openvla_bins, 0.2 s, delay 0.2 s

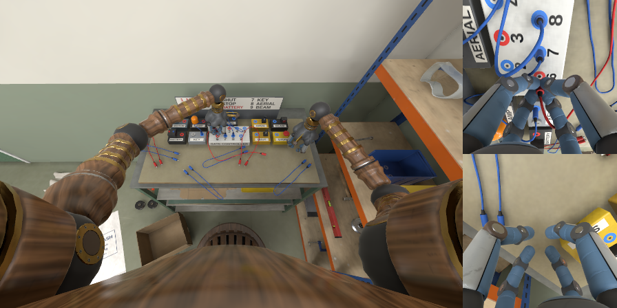R 388 -49 974, 0 50 87, -1 -87 50, 33, tips 0 -26 178, 26 0 179, 0 27 179, -26 0 178. L -88 -139 1017, -8 52 85, 71 63 -32, 7, tips 0 13 179, 14 1 179, 1 -13 180, -13 0 180. Base. Head 0 60. Camera 919, 0 -50 -87

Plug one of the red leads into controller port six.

128 128 128 128 128 128 43 128 128 128 128 128 128 128 128 128 128 128 128 128 130 131 128 128 128 0 128 128 128 128 128 128 128 128 128 128 128 128 128 128 128 128 128
